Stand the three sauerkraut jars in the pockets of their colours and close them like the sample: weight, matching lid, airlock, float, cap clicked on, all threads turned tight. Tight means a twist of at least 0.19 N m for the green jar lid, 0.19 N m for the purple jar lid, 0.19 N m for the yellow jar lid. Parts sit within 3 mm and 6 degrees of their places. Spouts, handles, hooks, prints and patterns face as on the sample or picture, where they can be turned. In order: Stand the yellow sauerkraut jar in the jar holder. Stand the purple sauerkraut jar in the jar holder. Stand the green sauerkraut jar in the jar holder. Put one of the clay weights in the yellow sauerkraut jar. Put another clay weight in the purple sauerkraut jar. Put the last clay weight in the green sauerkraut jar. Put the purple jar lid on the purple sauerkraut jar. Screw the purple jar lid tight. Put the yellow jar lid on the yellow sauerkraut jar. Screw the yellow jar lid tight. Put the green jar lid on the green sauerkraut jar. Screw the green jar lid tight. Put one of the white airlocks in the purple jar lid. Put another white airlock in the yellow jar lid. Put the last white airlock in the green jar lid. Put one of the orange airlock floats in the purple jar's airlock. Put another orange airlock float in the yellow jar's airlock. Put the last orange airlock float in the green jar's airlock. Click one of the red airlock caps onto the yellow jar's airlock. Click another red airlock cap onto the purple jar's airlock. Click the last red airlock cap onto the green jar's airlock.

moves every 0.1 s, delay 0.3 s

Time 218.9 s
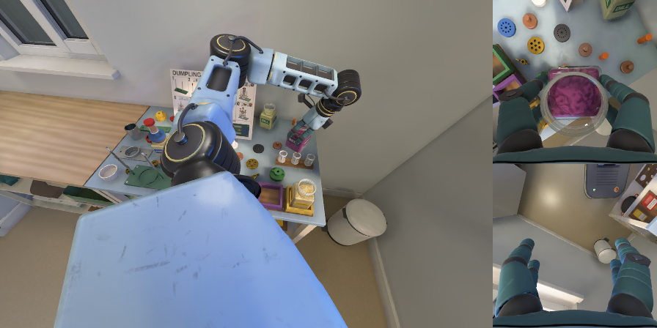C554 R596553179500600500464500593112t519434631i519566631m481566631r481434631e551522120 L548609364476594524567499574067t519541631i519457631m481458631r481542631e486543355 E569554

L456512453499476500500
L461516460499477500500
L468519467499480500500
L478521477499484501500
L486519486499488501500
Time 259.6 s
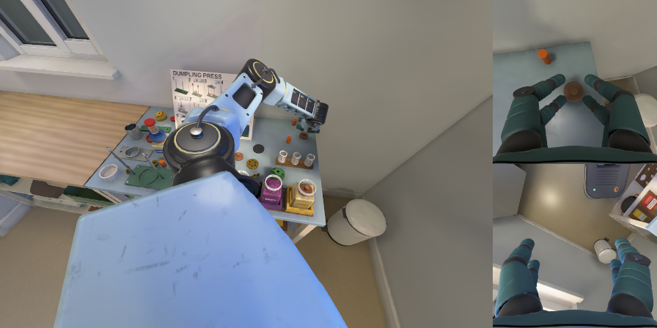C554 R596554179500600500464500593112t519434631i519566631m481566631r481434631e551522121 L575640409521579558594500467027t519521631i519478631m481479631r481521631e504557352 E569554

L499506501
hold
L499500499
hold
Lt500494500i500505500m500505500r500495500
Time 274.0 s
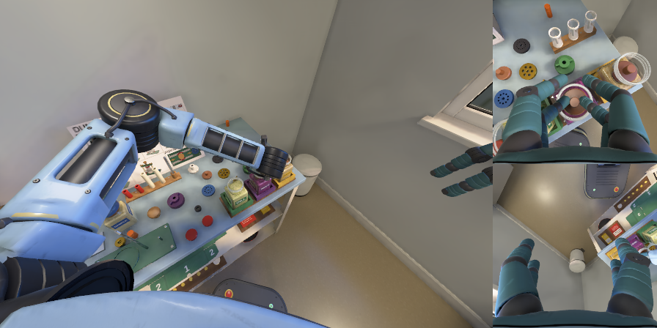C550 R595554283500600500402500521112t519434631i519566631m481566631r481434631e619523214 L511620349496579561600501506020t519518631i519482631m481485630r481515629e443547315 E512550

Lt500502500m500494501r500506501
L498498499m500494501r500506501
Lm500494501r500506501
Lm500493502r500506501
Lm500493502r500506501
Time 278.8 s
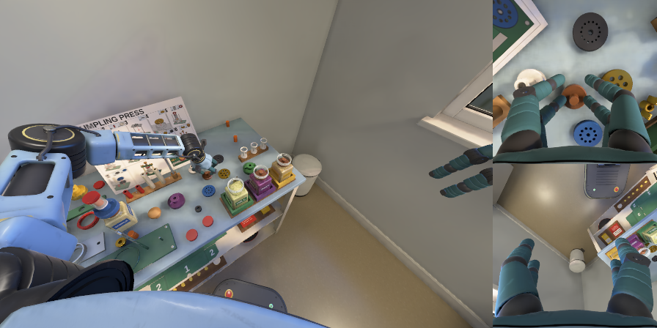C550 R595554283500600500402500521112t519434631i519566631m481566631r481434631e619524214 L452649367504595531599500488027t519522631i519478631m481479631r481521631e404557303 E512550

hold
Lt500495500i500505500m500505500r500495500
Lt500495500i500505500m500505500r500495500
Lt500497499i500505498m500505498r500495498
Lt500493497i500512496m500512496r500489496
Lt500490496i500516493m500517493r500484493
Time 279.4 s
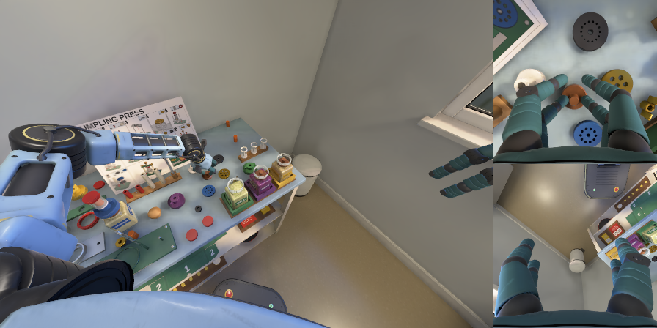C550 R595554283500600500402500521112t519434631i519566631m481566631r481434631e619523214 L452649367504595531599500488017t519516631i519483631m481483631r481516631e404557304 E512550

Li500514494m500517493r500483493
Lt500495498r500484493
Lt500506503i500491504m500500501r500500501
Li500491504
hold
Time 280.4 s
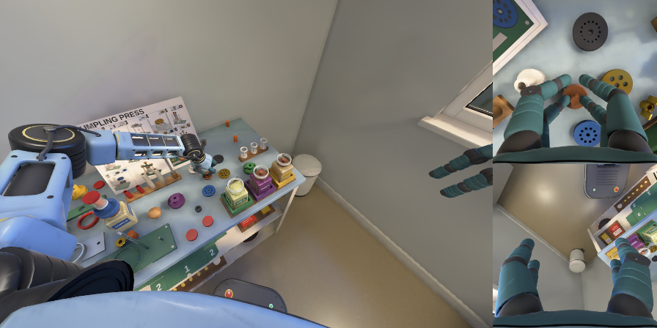C550 R595554283500600500402500521112t519434631i519566631m481566631r481434631e619523214 L452649367504595531599500488010t519513631i519487631m481485632r481515632e404557304 E512550

L525460487m500503499
L533457483r500496499
L539457481m500504498
L541457480r500496498
L542457479
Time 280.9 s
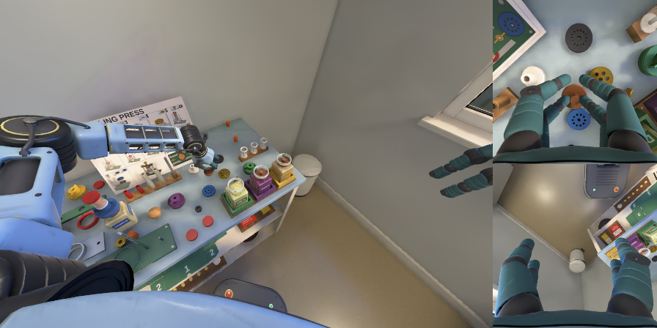C550 R595554283500600500402500521112t519434631i519566631m481566631r481434631e619523214 L458637364504595531599500488011t519513631i519487631m481485632r481514632e402552303 E512550

L541458479m500504499
L538462480m500505499
L533467483
L526474487e515486506
L519480490m500505498r500495498
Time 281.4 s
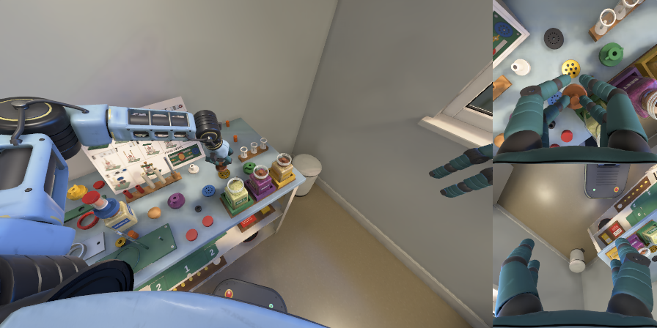C550 R595554283500600500402500521112t519434631i519566631m481566631r481434631e619523214 L475619356504595531599500488011t519513631i519487631m481485631r481514631e407545305 E512550

L510489494
L504495496
Lm500506498
hold
hold
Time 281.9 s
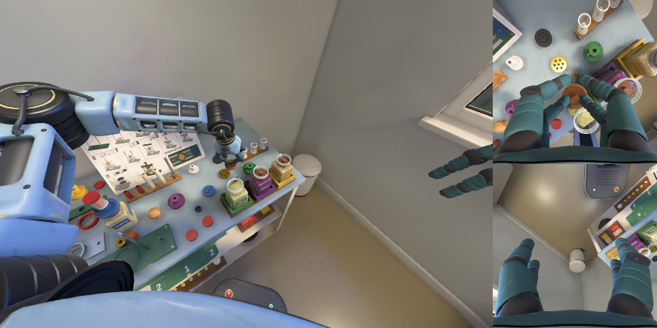C550 R595555283500600500402500521112t519434631i519566631m481566631r481434631e619524214 L484610352504595531599500488011t519513631i519487631m481486631r481514631e412540308 E512550

hold
Lr500494498
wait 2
L501500491m500507498
L504500481
L506501469
L508502461r500493498
L508505459
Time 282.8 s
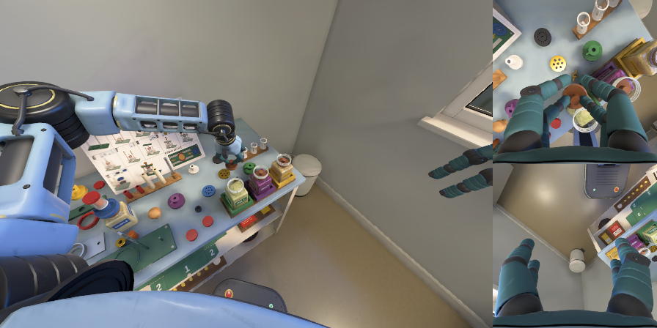C550 R595555283500600500402500521112t519434631i519566631m481566631r481434631e619524214 L484611351504595531599500488011t519513631i519487631m481486631r481514631e412540308 E512550

L508507463
L505510474m500507497
L502512486
L500514494
L499514498r500492497
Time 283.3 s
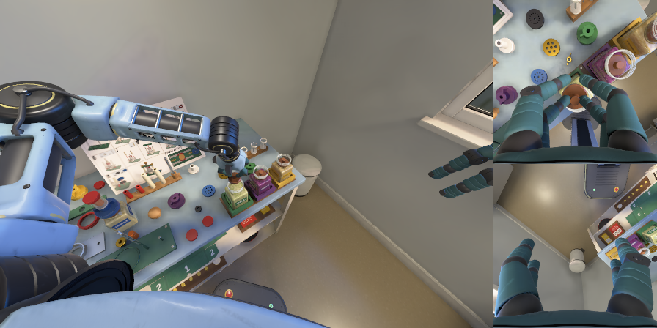C550 R595555283500600500402500521112t519434631i519566631m481566631r481434631e619524215 L488613335504595531599500488011t519513631i519487631m481486631r481514631e413540308 E512550

L499514499
L499514499e504503502
L500513499
L499512499m500508497
L499508499
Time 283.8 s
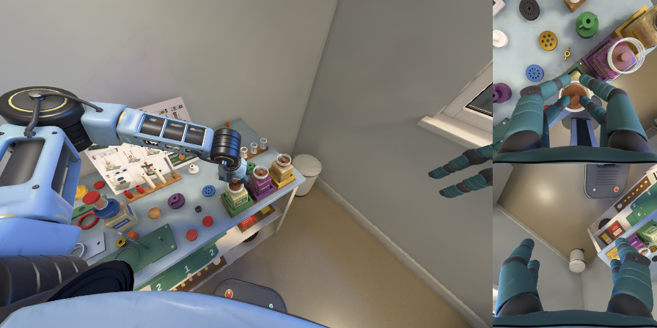C550 R595555283500600500402500521112t519434631i519566631m481566631r481434631e619524214 L488619334504595531599500488011t519513631i519487631m481486631r481514631e414542309 E512550

L499504499r500492497
hold
hold
L499499499t500505500i500495500m500503498r500496498
L499498499m500502498r500497498
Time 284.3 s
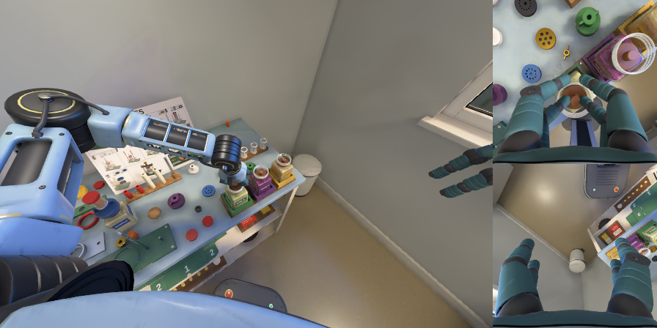C550 R595555283500600500402500521112t519434631i519566631m481566631r481434631e619524214 L488622334504595531599500488011t519513631i519487631m481486631r481514631e415543309 E512550

Lm500502498r500498498
L499498499t500501500m500501498r500498498
L499498499r500499498
Lm500501499r500500499
Lm500500499
Lm500499500r500501500
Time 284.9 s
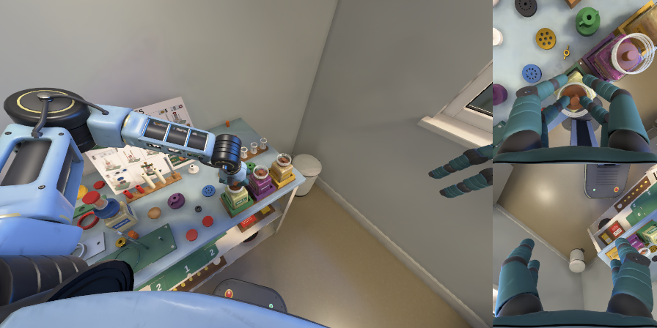C550 R595555283500600500402500521112t519434631i519566631m481566631r481434631e619524214 L488622334504595531599500488020t519518631i519482631m481485630r481514630e415543309 E512550

hold
Lm500499501r500502501
Lm500498501
Lm500498501r500502501
L499496499
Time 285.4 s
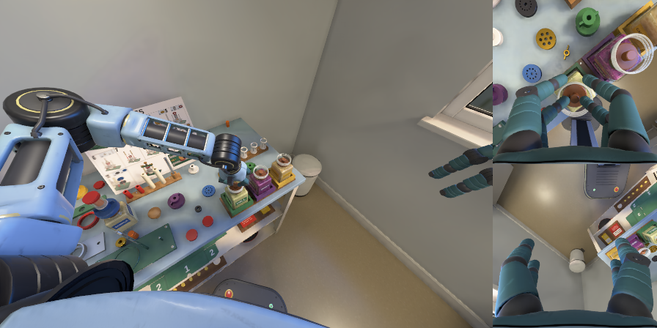C550 R595555283500600500402500521112t519434631i519566631m481566631r481434631e619524214 L488621334504595531599500488020t519518631i519482631m481484629r481516630e414543309 E512550

L499488499m500498501
L495479499499500500500t500503500i500497500m500496501r500504501
L487473499497500501500
L476474498496500501500t500505500i500495500m500495500r500505500
L467482497495500501500t500503500
L461490497495500501500t500505500i500495500m500495500r500505500
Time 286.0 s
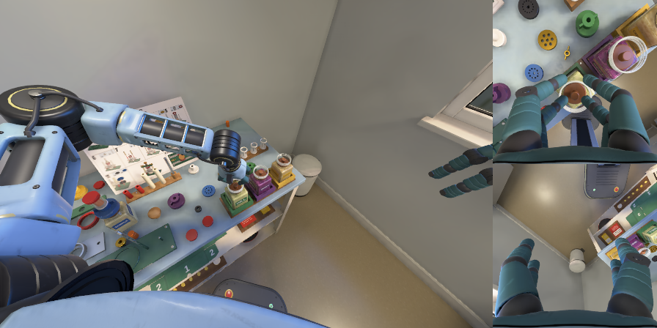C550 R595555283500600500402500521112t519434631i519566631m481566631r481434631e619524214 L488617334504595530599500488023t519520631i519481631m481481631r481519631e414542309 E512550

L457497496494500501500t500503500
L455502496494500501500t500505500i500495500m500495500r500506500
L454506496494500501500r500504500
L453508495494500501500t500505500i500495500m500494500r500506500
L453509495494500501500m500496500r500504500e471507471
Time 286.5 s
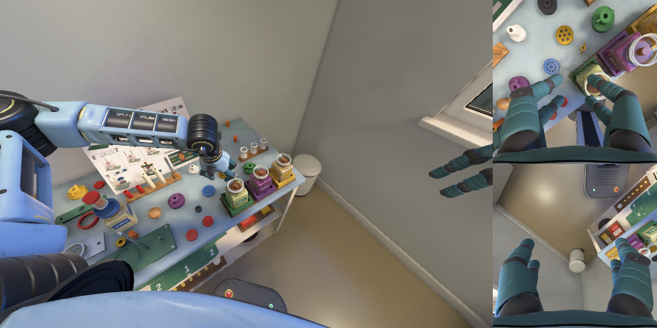C550 R595555283500600500402500521112t519434631i519566631m481566631r481434631e619524214 L474611333503597523599500488035t519526631i519475631m481475631r481525631e402540302 E512550

L453511495494500501500t500505500i500495500m500494500r500505500
L454512496494500501500i500496500m500496500r500504500
L455515496494500502500t500505500i500494500m500495500r500505500
L457518496494500502500m500496500r500504500
L460521496494500502500t500505500i500494500m500494500r500506500
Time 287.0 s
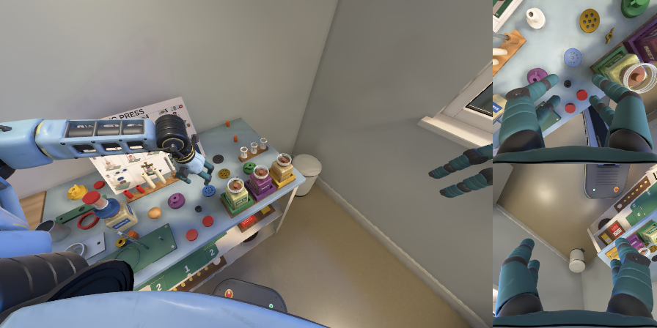C550 R595555283500600500402500521112t519434631i519566631m481566631r481434631e619524215 L455615331503599515599499487048t519532631i519469631m481468631r481532631e388544289 E512550

L463525496494499501500m500496500
L468529496494500501500t500505500i500495500m500495500r500505500
L473534497495500501500r500504500
L481535498495500501500t500503500i500496500m500496500r500504500
L488532498t500502500
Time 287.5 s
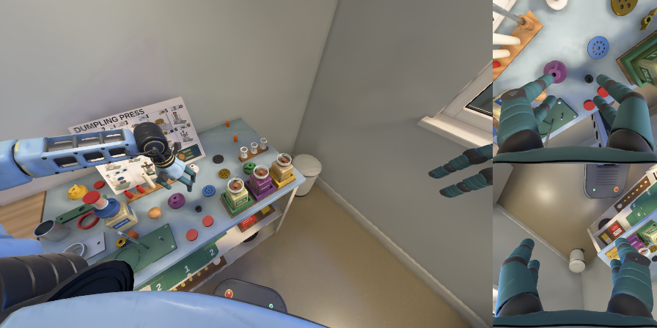C550 R595554283500600500402500521112t519434631i519566631m481566631r481434631e619523215 L436625330501600505599500488062t519539631i519461631m481461631r481539631e380550278 E512550

L494524499498500501500
hold
L499505499
L500501499
hold
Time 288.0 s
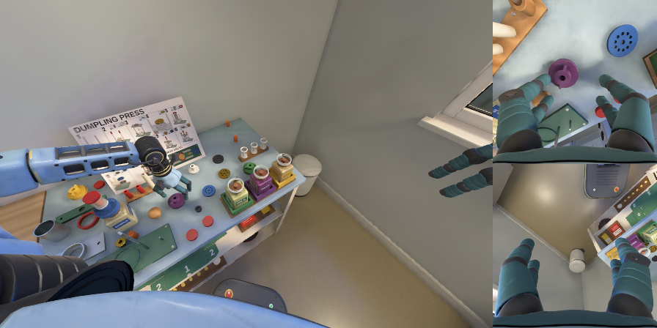C550 R595554283500600500402500521112t519434631i519566631m481566631r481434631e619523214 L431637329500600500599500487069t519542631i519458631m481458631r481542631e381552280 E512550

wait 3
L495506500
L489513501500500499500
L485521501
L484525501
L487526500
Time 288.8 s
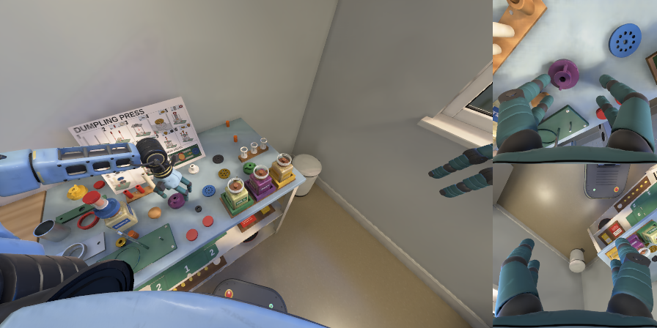C550 R595555283500600500402500521112t519434631i519566631m481566631r481434631e619523215 L431638329500600500599500487069t519542631i519457631m481458631r481543631e381552280 E512550

L491525500
L496523500
L499519499
L500513499
hold
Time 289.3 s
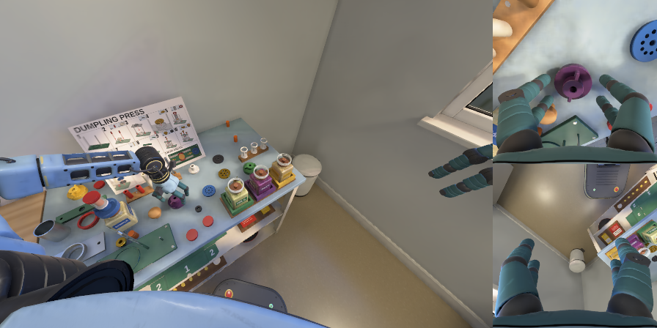C550 R595554283500600500402500521112t519434631i519566631m481566631r481434631e619523215 L425648330501600500599499488069t519542631i519457631m481458631r481543631e382554280 E512550

hold
hold
Lt500494500i500506500m500506500r500494500
Lt500498500i500504500m500504500r500496500
Lt500489499i500518498m500518498r500482498
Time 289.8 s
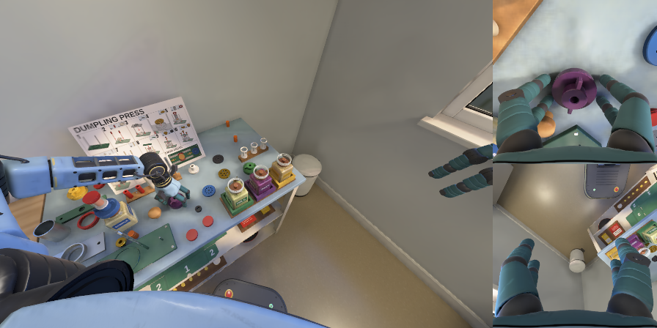C550 R595554283500600500402500521112t519434631i519566631m481566631r481434631e619523215 L425653330501600500599499487069t519542631i519457631m481458631r481543631e383555283 E512550

Lt500495500i500505500m500505500r500495500
Lt500495500i500505500m500501500r500501500
Lt500493499i500511498m500512498r500488498
Lt500482496i500528493m500529493r500471493
Lt500473492i500541484m500542484r500458484
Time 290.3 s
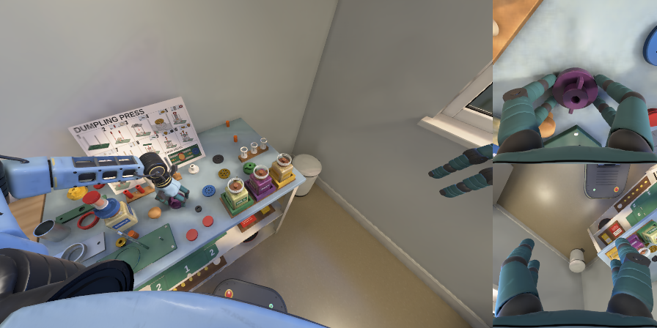C550 R595554283500600500402500521112t519434631i519566631m481566631r481434631e619523215 L425653330501600500599499487053t519535631i519466631m481464631r481536631e383555283 E512550

Lt500473492i500541484m500542484r500458484
hold
Lt499475493i500539485m500540485r500460485
Lt499476494i500538486m500538486r500461486
Lt499477494i500537486m500537486r500462486
Lt499478494i500536487m500537487r500463487
Lm500536487
L500495499500499500500
L500487499m500537487
L501475499500498500500
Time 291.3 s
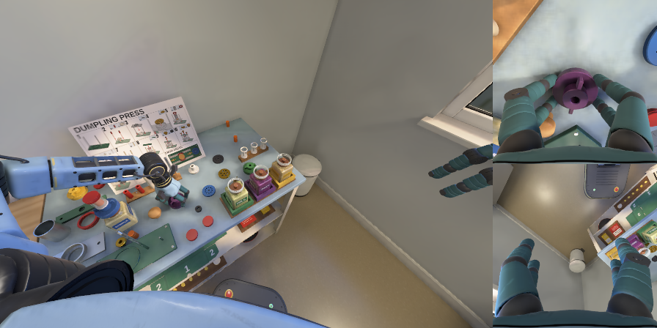C550 R595554283500600500402500521112t519434631i519566631m481566631r481434631e619523215 L425653330501600500599499487049t520533630i519468631m481467631r481534631e383555283 E512550

L502463499500496500500
L508452500500493500500
L515444501500490500500
L526443501499487500500
L535445501499485500500
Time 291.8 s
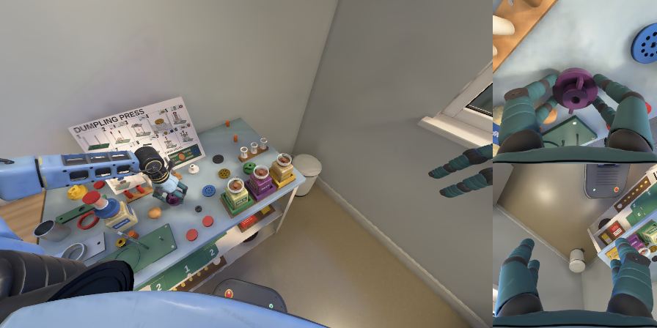C550 R595554283500600500402500521112t519434631i519566631m481566631r481434631e619523214 L426645330501600500600499491049t520533630i519468631m481467631r481534631e381554280 E512550

L545452502499484500500
L552458503500483500500
L558466503500482500500
L562473503500482500500
L564480503499483500500e541485544
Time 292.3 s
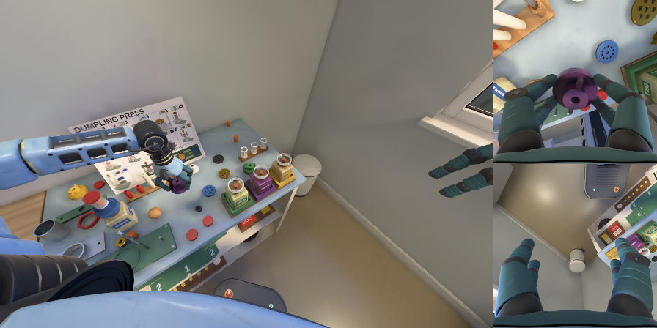C550 R595554283500600500402500521112t519434631i519566631m481566631r481434631e619523215 L441621331501600500599499513049t520533630i519468631m481467631r481534631e383549283 E512550

L566484503499483500500
L566488503500483499500
L567490503501483499500
L567492503501483499500
L567492503500484499500
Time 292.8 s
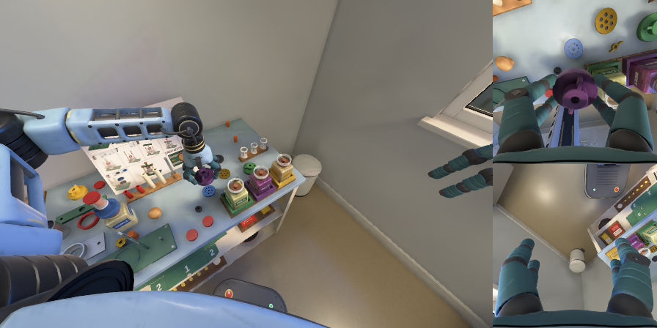C550 R595555283500600500402500521112t519434631i519566631m481566631r481434631e619524214 L464613333499600499594501535049t520533630i519468631m481467631r481534631e395545297 E512550

L567493503500483499500t499478495i501536487m501537487r501464488e559494523
L567495503500483499500i501536487m501537487r501464488
L563499503501483499500i501536487m501537487r501463487
L557505503501484499500i501535487m501537487r501463487
L544510502501486499500i501535487m501537487r501464488
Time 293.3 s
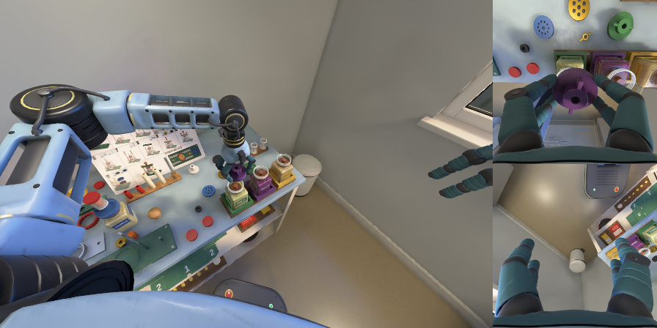C550 R595555283500600500402500521112t519434631i519566631m481566631r481434631e619524214 L492610335499600499583501556049t520533630i519468631m481467631r481534631e418542310 E512550

L529515502501489499500i501535487m501537487r501464488
L514514501501493499500i501535487m501537487r501463487
L505510501i501535487m501537487r501463487
Li501535487m501537487r502463487
L499501499i502535487m502536487r502464488
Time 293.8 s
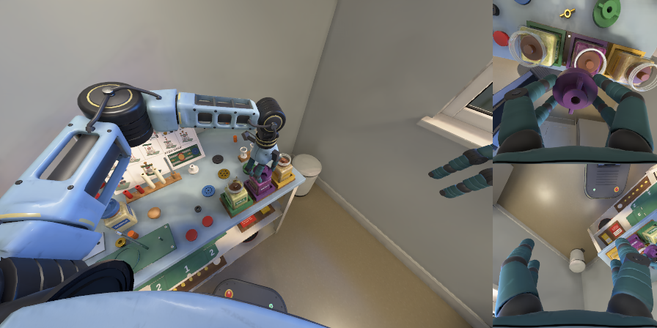C550 R595555283500600500402500521112t519434631i519566631m481566631r481434631e619524214 L512613336500600499569501572049t520533630i519468631m481467631r481534631e439543314 E512550

Li502535487m502536487r502464488
Li502535487m502537487r502463487
Li502536487m502537487r502463487
Li502536487m502537487r502463487
Li502535487m502537487r502464488
Li502535487m502537487r502464488
Li502535487m502537487r502463487
Li502535487m502537487r502463487
Li502535487m502537487r502463487
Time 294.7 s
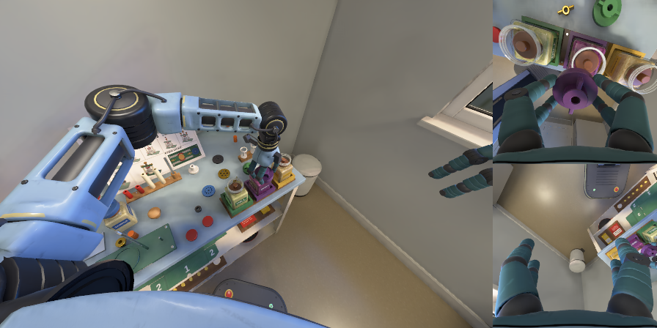C550 R595555283500600500402500521112t519434631i519566631m481566631r481434631e619524214 L513615336500600500568500573049t520533630i519468631m481467631r481534631e441544315 E512550

Li502536487m502536487r502464488
Li502535487m502536487r502464488
L498499499i502535487m502537487r502463487
Li502535487m502537487r502463487
Li502536487m502537487r502463487
Li502536487m502537487r502464488
Li502535487m502537487r502464488
Li502535487m502537487r502464488
L498500501i502535487m502537487r502463487
L498501508i502536487m502537487r502463487
L497503515i502536487m502537487r502463487
L496506522i503536487m503537487r503464488
L496509525500501500500t498479495i503535487m503537487r503464488
L496511519i503535487m503537487r503464488
L497511510i503536487m503537487r503463487
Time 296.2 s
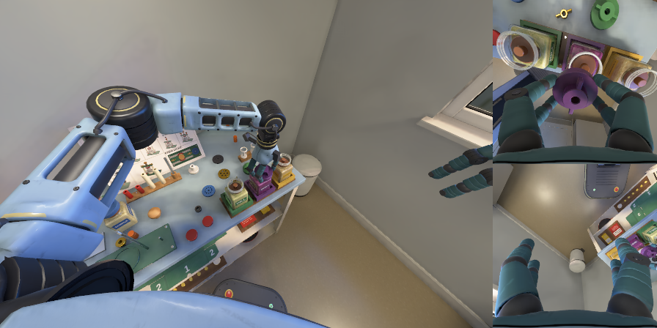C550 R595555283500600500402500521112t519434631i519566631m481566631r481434631e619524214 L512615339500600500568500573049t520533630i519468631m481467631r481534631e441545315 E512550

L498510502t499477495i503537486m503538486r503462486
L499509499t499477494i503537485m503539485r503461485
L499509499i503537485m503539485r503461485
L499508499i503537485m503539485r503462486
L499506499t499476494i503537485m503539485r503461486
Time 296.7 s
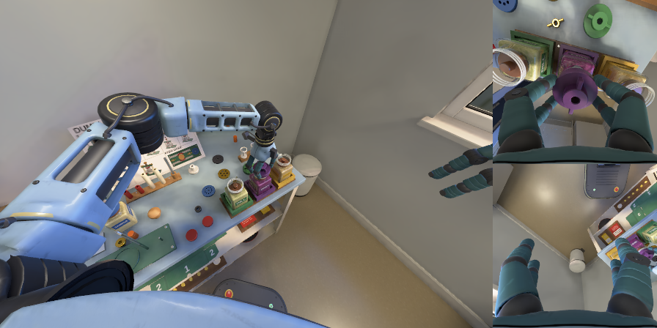C550 R595555283500600500402500521112t519434631i519566631m481566631r481434631e619524214 L512620345500600500569500573049t519533630i519468631m481467631r481534631e443548315 E512550

Li503538485m503539485r503461486
Li503538485m503539485r503461486
Li503538485m503539485r503461486
Li503538485m503539485r503461486
Li503537485m503539485r503462486
L500502499500507500500i503537485m503539485r503462486
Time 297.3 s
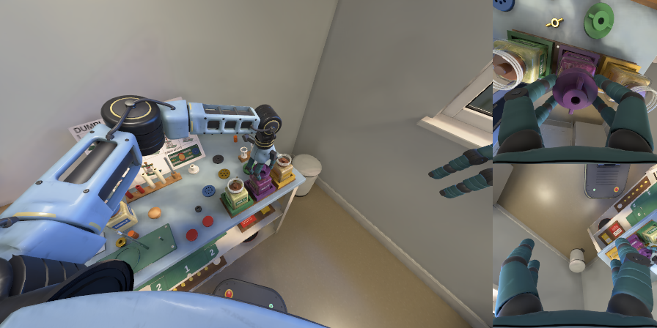C550 R595555283500600500402500521112t519434631i519566631m481566631r481434631e619524214 L512622345500600500569500573049t519533630i519468631m481467631r481534631e443549315 E512550

L500502499500520500500i503537485m503539485r503462486
L500502498500536500500i503537485m503539485r503462486
L500502498500549500500i503537485m503538485r503461486
L500502498500558500500i503537485m503539485r503461486
L499502498500562500500i503537485m503539485r503462486
L499502498500564500500i503537485m503538485r503462486
